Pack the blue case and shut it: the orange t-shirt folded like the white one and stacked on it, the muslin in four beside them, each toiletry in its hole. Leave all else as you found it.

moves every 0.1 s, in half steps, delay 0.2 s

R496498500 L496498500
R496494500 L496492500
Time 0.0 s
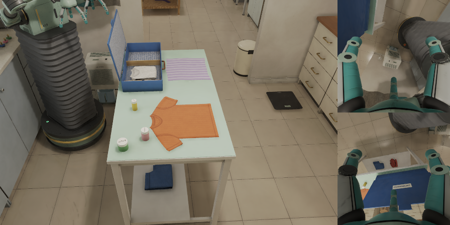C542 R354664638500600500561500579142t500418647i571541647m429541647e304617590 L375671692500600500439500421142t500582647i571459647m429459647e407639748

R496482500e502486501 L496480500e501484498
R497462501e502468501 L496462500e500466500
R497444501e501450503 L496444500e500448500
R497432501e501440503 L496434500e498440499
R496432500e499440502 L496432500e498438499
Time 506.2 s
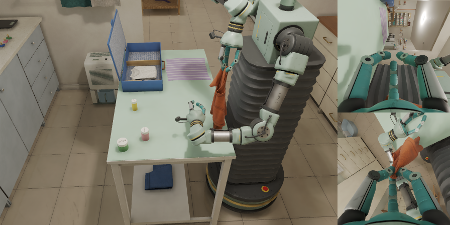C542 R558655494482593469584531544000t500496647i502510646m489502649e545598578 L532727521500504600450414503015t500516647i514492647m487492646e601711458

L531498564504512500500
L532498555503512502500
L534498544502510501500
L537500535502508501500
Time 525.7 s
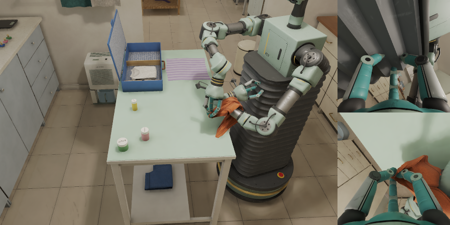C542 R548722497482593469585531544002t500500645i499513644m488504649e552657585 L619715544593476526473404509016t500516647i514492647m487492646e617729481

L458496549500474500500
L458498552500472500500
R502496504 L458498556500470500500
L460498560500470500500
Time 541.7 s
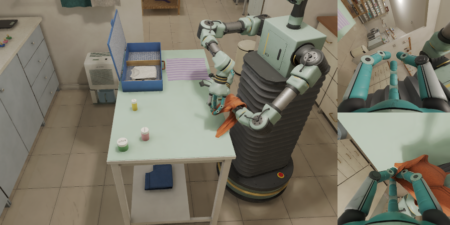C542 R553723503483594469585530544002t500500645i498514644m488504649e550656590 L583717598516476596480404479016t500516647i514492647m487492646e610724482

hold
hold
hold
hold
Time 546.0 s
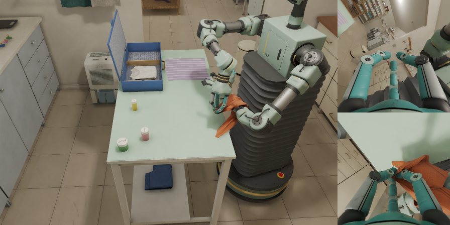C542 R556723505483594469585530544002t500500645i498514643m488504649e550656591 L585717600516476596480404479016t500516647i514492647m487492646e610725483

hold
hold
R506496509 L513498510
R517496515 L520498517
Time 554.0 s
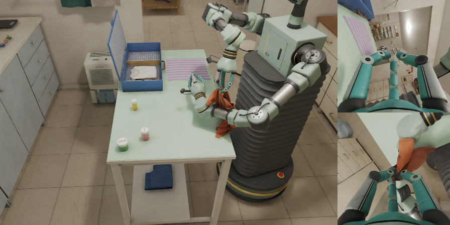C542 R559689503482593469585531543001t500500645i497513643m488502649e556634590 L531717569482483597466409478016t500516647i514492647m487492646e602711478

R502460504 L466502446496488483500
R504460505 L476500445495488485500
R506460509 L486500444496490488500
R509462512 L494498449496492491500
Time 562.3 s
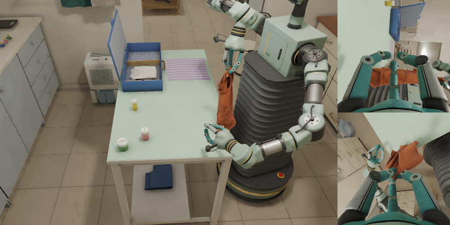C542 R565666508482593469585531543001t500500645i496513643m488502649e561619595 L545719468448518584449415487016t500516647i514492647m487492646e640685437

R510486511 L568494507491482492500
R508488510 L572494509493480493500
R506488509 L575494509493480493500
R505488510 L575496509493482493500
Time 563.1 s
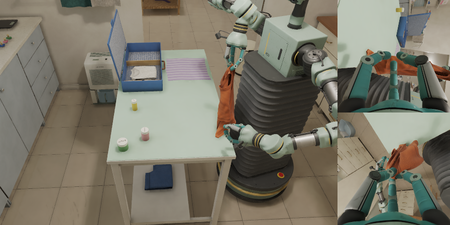C542 R567663510482593469585531543001t500500645i496513643m488502649e561617597 L567719467435530570445418484016t500516647i514492647m487492646e671675431

R496492510 L563496509493488496500
R496494510 L560494507493488496500
R495494508 L552496507496490495500
L536496506
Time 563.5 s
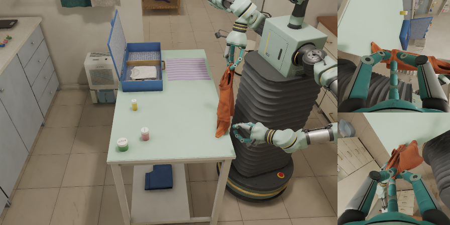C542 R567662511482593469585531543001t500500645i496513643m488502649e561617598 L578719468430535563444419483016t500516647i514492647m487492646e684670432

hold
hold
L503498502
hold
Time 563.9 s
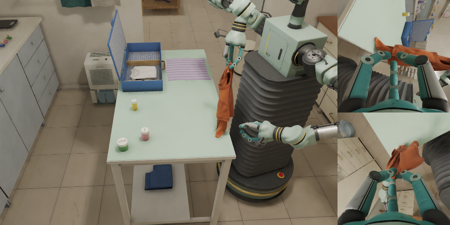C542 R566662512482593469585531543001t500500645i496513643m488502649e561617598 L584719468428537559443420481016t500516647i514492647m487492646e690667433

hold
hold
hold
R504494505 L499496502
hold
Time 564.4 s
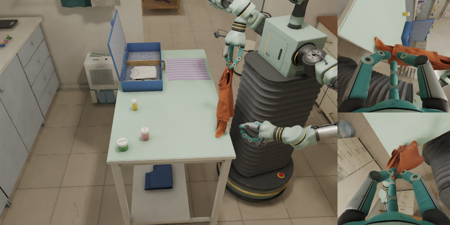C542 R566662512482593469585531543001t500500645i496513643m488502649e561617598 L584719468428537559443420481016t500516647i514492647m487492646e691667433

hold
hold
hold
hold
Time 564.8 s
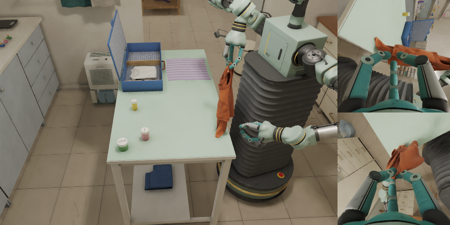C542 R566662512482593469585531543001t500500645i496513643m488502649e561617599 L584719468428537559443420481016t500516647i514492647m487492646e690667433

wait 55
R489496510501500498500
R474498515
R460498520504500498500
R454500521504500498500
R450502523506500499500
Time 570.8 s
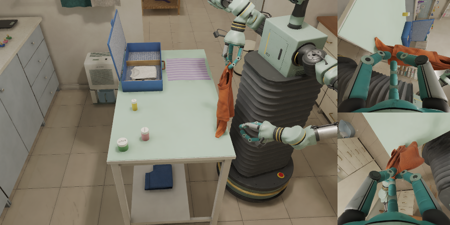C542 R564662512482593469585530544001t500500645i496513643m488502649e561617599 L584719468428537559443420481016t500516647i514492647m487492646e690667433

R446504525506502499500
R444506526507502497500
R440508528507502497500
R439510530507500497500
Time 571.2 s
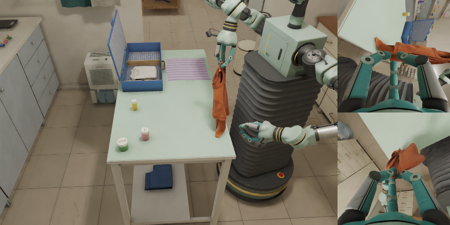C542 R556663515483594472585528544001t500500645i496513643m488502649e559618602 L584719468428537559443420481016t500516647i514492647m487492646e690667433

R435514533507500497500
R434516534507500497500
R436520535508502498500
R435522537508502498500
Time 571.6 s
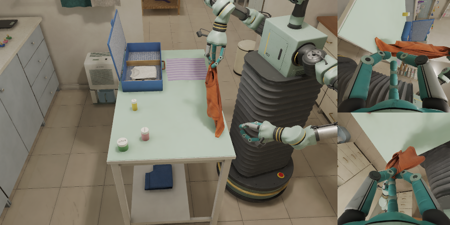C542 R546665520485596476586525545001t500500645i496513643m488502649e557620604 L584719468428537559443420481016t500516647i514492647m487492646e690667433

R436524538508502498500
R435526540509502496500
R437528541509500496500
R438534544508500495500
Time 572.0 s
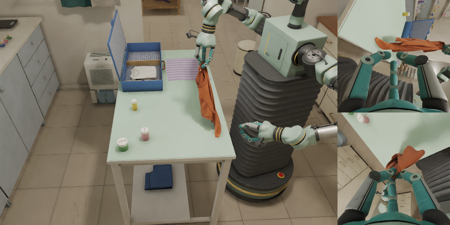C542 R535669525486597480587521545001t500500645i496513643m488502649e555623606 L584719468428537559443420481016t500516647i514492647m487492646e690667433

R436538545509500494500
R435546547509500494500
R433552548509500494500
R434558549509500494500i477471471
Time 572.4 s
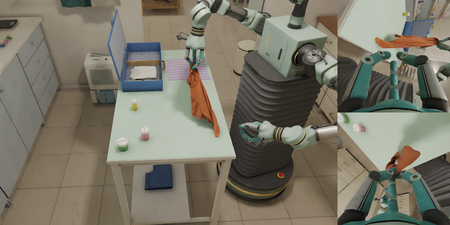C542 R525675532489598485587517546001t500500645i496513643m488502649e553626608 L584719468428537559443420481016t500516647i514492647m487492646e690667433

R434562549509500494500
R439566549510500495500
R444570548510500495500
R450572549509500496500
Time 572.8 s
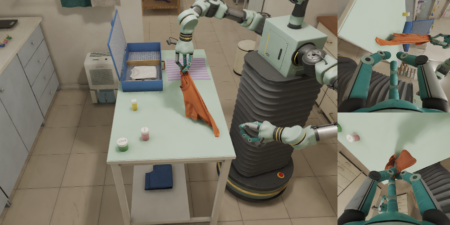C542 R514685539493599490588511547002t500500645i495513642m487501649e551632608 L584719468428537559443420481016t500516647i514492647m487492646e690667433

R458572549508500495500
R467572550508500495500
R475570548509500494500
R484570549
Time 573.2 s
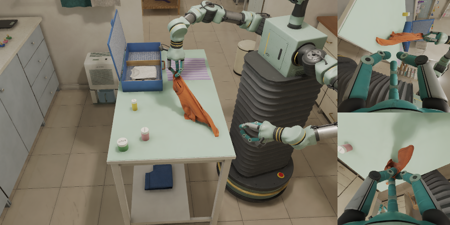C542 R505697547497600495588505547002t500500645i494513642m487501649e548639608 L584719468428537559443420481016t500516647i514492647m487492646e691667433

R492566547
R498566546503500499500
R500564545
R503564544
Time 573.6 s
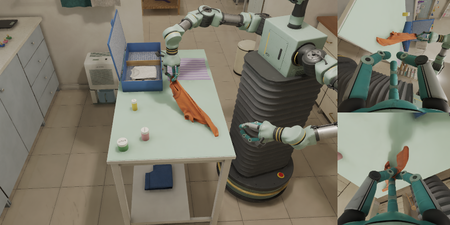C542 R501709554500600499588501547002t500500645i494513642m487501649e546646610 L584719468428537559443420481016t500516647i514492647m487492646e691667433

R505560541
R508560540
R507556538
R511556535
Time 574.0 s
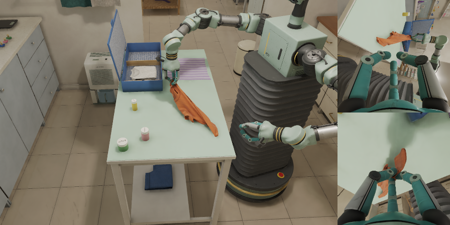C542 R501720561500600500588500547002t500500645i494513642m487501649e544652617 L584719468428537559443420481016t500516647i514492647m487492646e691667433

R512552533
R513550532
R514546530
R515542528
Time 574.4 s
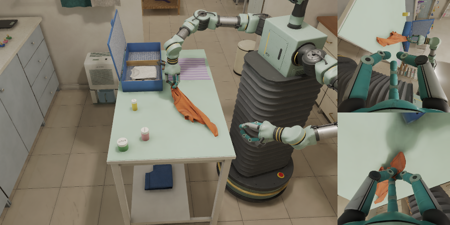C542 R503729566500600500588500547002t500500645i494513642m487501649e543657623 L584719468428537559443420481016t500516647i514492647m487492646e691667433

R515538526
R510524518
Ri478471472
R503502507
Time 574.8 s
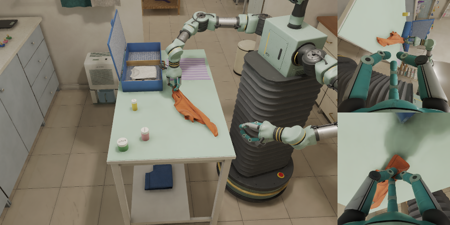C542 R505737570500600500588500547002t500500645i494513642m487501649e543661628 L584719468428537559443420481016t500516647i514492647m487492646e690667433

hold
hold
hold
hold
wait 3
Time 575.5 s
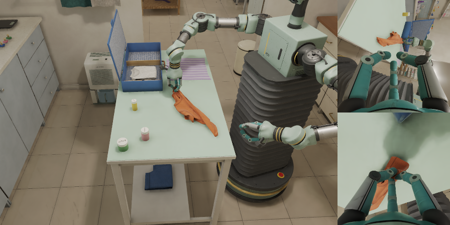C542 R506739571500600500588500547003t500500645i494513642m487500649e543662629 L584719468428537559443420481016t500516647i514492647m487492646e690667433

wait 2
R500512504i478473473m544482460
R499526506t500512489i489480485m532489475
R497538508t500484500i515494500m504505493
R497538508t500471502i535506505m483517498
R497526508t500465503i541510506m480522499
Rt500471502i534511504m478520500
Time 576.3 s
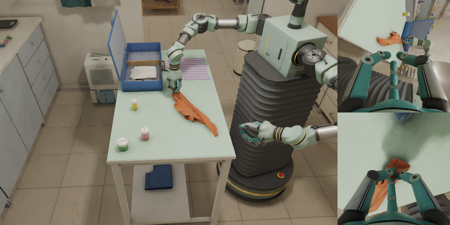C542 R505742571500600500588500547004t500497643i494511640m486499647e543664629 L584719468428537559443420481016t500516647i514492647m487492646e690667433

Rt500487500i514505501
Rt500497500i503501500m497502500
R503498502t500502500i498499500m502497501
hold
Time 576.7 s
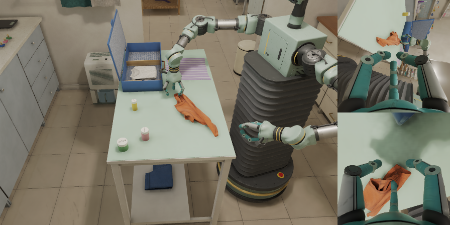C542 R505746572500600500588500547065t500460647i535520647m465522646e543666629 L584719468428537559443420482016t500516647i514492647m487492646e690667433

Rm502498500
Ri499500500
hold
hold
hold
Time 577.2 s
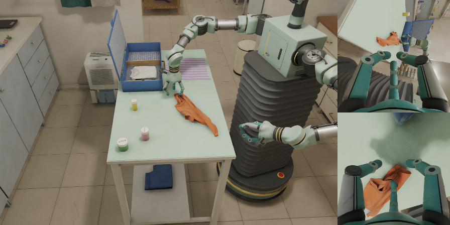C542 R505746572500600500588500547061t500462647i533519647m467519646e543666629 L584719468428537559443420481016t500516647i514492647m487492646e690667433

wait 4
R502498501
hold
hold
R502480501t500491500i507504500m493504500
R504460500t500483500i514508500m485508500
R506440499t500482500i516509500m484509500
R509428496
R513424494
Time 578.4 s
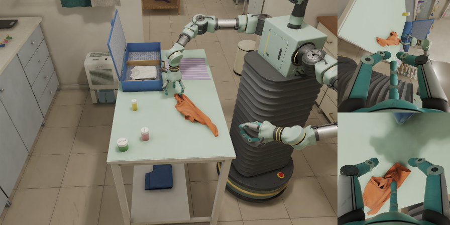C542 R505743572500600500588500547082t500450647i542524647m458524647e543665629 L584719468428537559443420481016t500516647i514492647m487492646e690667433

R516424489
R521430485501504498500
R524436480501510498500
R531440472500514500500
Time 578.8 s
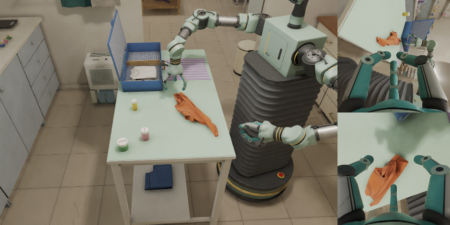C542 R507731570500600500588501547099t500442647i550529647m450529647e543658630 L584719468428537559443420481016t500516647i514492647m487492646e691667433

R538442465500518500500
R546444456498518499500
R553444448498518499500
R560448441500518500500
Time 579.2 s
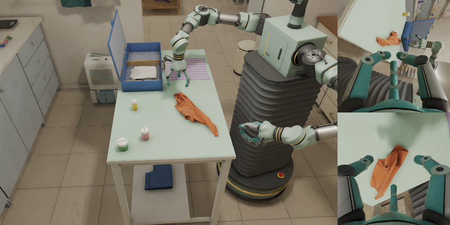C542 R511721565500600500592500540099t500442647i550529647m450529647e544652628 L584719468428537559443420481016t500516647i514492647m487492646e690667433

R565454434500518500500
R571458428500518500500
R573464425500518500500
R576470423500516500500
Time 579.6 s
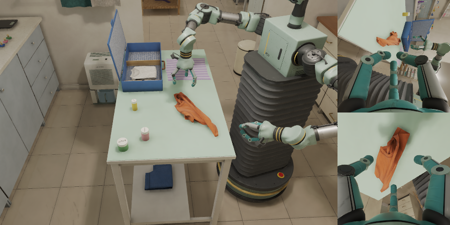C542 R521713555500600500595500530099t500442647i550529647m450529646e545646622 L584719468428537559443420481016t500516647i514492647m487492646e690667433

R574476423500516500500
R573482425498514499500
R568486429498512499500
R564490436498512499500
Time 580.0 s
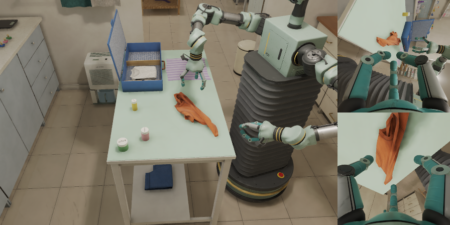C542 R532709542500600500598500521099t500442647i550529647m450529646e546643612 L584719468428537559443420481016t500516647i514492647m487492646e690667433

R555494445500510500500
R539496463
R522496480
hold
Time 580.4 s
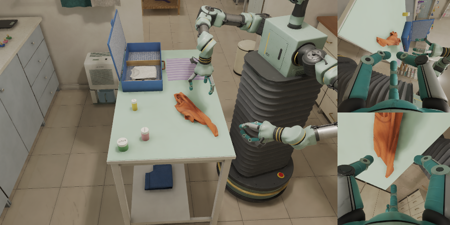C542 R542708531500600500599500515099t500442647i550529647m450529646e548643603 L584719468428537559443420481016t500516647i514492647m487492646e690667433

hold
hold
hold
R500502504500508500500t500510500i493496500m508496500
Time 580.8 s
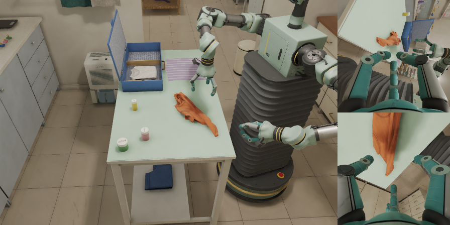C542 R544708529500600500599500514099t500442647i550529647m450529646e549643600 L584719468428537559443420481016t500516647i514492647m487492646e690667433

R497504508500514500500t500512500i490494500m511494500
R498508511500522500500t500502500i498499500m502499500
R496510514500524500500t500505500i493496500m506496500
R496510514500528500500t500499500i499500500m501500500
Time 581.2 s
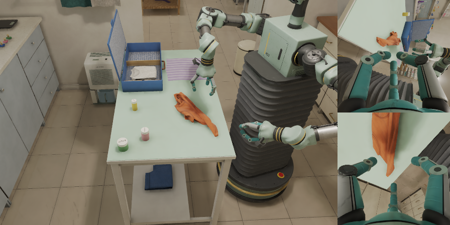C542 R543708530500600500600500510082t500452647i543525647m457525647e549643600 L584719468428537559443420481016t500516647i514492647m487492646e690667433

R494512513500530500500t500504499i495497499m506497499
R494512513500534500500t500502500i498499500m502499500
R493514515500536500500t500503500i496498500m504498500
R494516517500538500500t500500501i499500500m500500501
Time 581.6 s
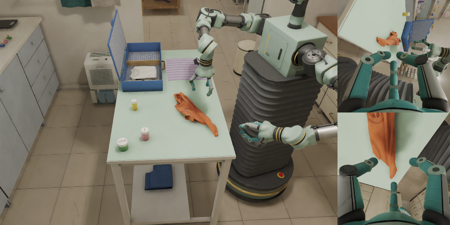C542 R542710531500600500600500494077t500453646i540523646m461523646e548645602 L584719468428537559443420482016t500516647i514492647m487492646e690667433

R494518517498540499500t500501500i501500500m499500500
R493518519500542500500e493526512
R491518518500544500500i501500500e493530512
R493518519500546500500
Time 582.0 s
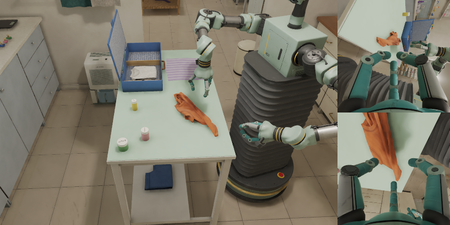C542 R541713533500600500596500472074t500454647i539522646m461523647e547647604 L584719468428537559443420481016t500516647i514492647m487492646e690667433

R491518518500546500500
R493518519500546500500
R493520519500546500500t500499500
R493520519500546500500
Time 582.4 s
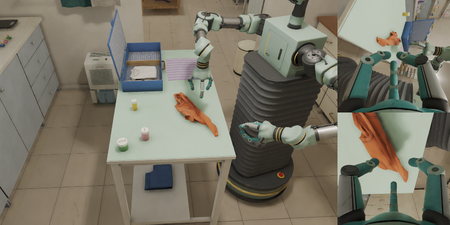C542 R539717536500600500586500449075t500455647i539522646m461523646e546652606 L584719468428537559443420481016t500516647i514492647m487492646e691667433

R491520518500548500500
R491520518500546500500
R491518518499546502500
R493518519499544502500
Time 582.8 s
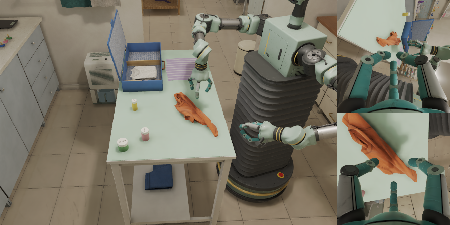C542 R538720539500600500569500428075t500454647i539522646m461523646e545655609 L584719468428537559443420481016t500516647i514492647m487492646e691667433

R493518519500542500500
R494518517500540500500
R492516516500540500500
R493516515500538500500
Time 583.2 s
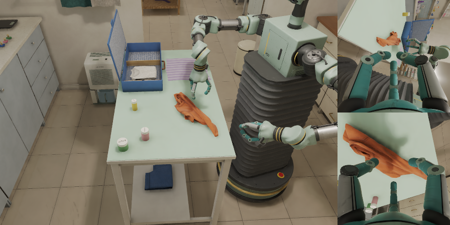C542 R537724541500600500550500413075t500454647i539522646m461523646e544659611 L584719468428537559443420481016t500516647i514492647m487492646e691667433

R493514515500534500500
R494512513500532500500
R494510513500528500500
R497510512500526500500
